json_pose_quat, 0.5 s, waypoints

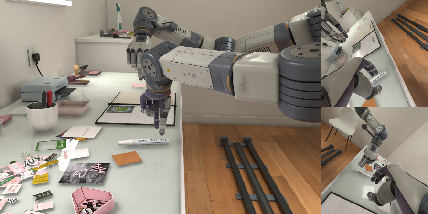R 626 -278 172, 1 18 -98, 18 97 17, 30, tips 15 25 124, 23 69 125, 6 69 125, -10 40 66, -22 39 60. L 588 -86 67, 1 0 -100, -3 100 0, 33, tips 15 -23 124, 24 -70 125, 7 -71 125, -10 -40 65, -21 -39 59. Camera 654 668 351, -8 -95 -29, -100 8 1
{"right": {"position": [0.626, -0.278, 0.172], "rotation": [0.003, -0.088, -0.992, -0.088], "gripper": 0.030, "thumb": [0.015, 0.025, 0.124], "index": [0.023, 0.069, 0.125], "middle": [0.006, 0.069, 0.125], "ring": [-0.010, 0.040, 0.066], "little": [-0.022, 0.039, 0.060]}, "left": {"position": [0.588, -0.086, 0.067], "rotation": [0.005, -0.017, 1.000, 0.002], "gripper": 0.033, "thumb": [0.015, -0.023, 0.124], "index": [0.024, -0.070, 0.125], "middle": [0.007, -0.071, 0.125], "ring": [-0.010, -0.040, 0.065], "little": [-0.021, -0.039, 0.059]}}

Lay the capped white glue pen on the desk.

{"right": {"position": [0.626, -0.277, 0.173], "little": [-0.021, 0.040, 0.060]}, "left": {"position": [0.569, 0.004, 0.122], "rotation": [0.002, -0.017, 1.000, 0.002], "thumb": [0.015, -0.022, 0.124], "middle": [0.006, -0.071, 0.126], "ring": [-0.010, -0.040, 0.066], "little": [-0.022, -0.039, 0.059]}}
